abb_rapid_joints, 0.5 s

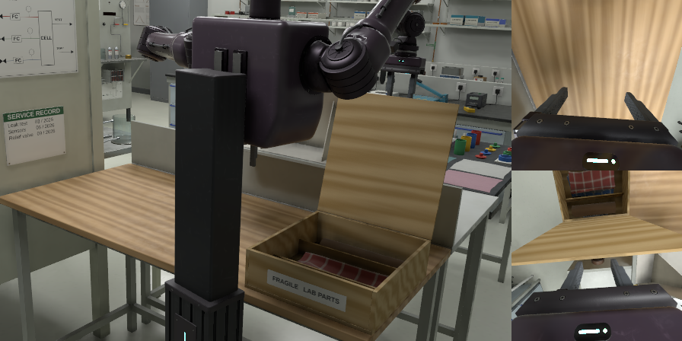R joints 133 2 -137 71 -66 57 -37, 564 -78 1325, -6 -1 -100, -15 99 0, 52. L joints 104 83 -125 130 -72 -12 44, 314 322 1072, 0 0 -100, -100 1 0, 108. Torso joints 942. Base. Camera -883 -873 1544, 70 66 -28, 69 -72 4
T_ROB_R: MoveAbsJ [133.4,2.2,-137.1,71.2,-65.6,57.1,-37.3], vmax, fine, tool0;
T_ROB_R: g_MoveTo 51.8;
T_ROB_L: MoveAbsJ [103.6,82.8,-124.6,129.9,-72.3,-12.4,44.3], vmax, fine, tool0;
T_ROB_L: g_MoveTo 108.3;
Set_torso [942.5];
Set_base [0.0,0.0,0.0];

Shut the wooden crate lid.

T_ROB_R: MoveAbsJ [129.5,4.9,-133.1,73.0,-67.5,50.9,-36.9], vmax, fine, tool0;
T_ROB_L: MoveAbsJ [103.5,82.7,-124.7,129.8,-72.2,-12.4,44.2], vmax, fine, tool0;
Set_base [0.1,0.0,0.0];
